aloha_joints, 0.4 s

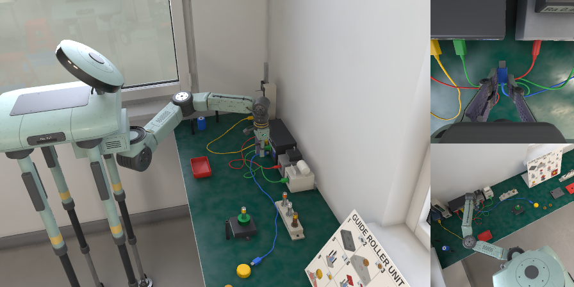R joints -52 102 91 82 -102 -91 -30, 800 106 89, 0 -1 -100, 0 -100 1, 17. Torso joints 612. Base. Camera 361 -1349 1175, 12 82 -56, 98 -19 -6
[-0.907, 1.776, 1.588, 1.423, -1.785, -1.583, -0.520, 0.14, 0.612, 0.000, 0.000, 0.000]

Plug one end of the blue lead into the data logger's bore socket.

[-0.901, 1.717, 1.623, 1.336, -1.729, -1.554, -0.435, 0.00, 0.612, 0.000, 0.000, 0.000]
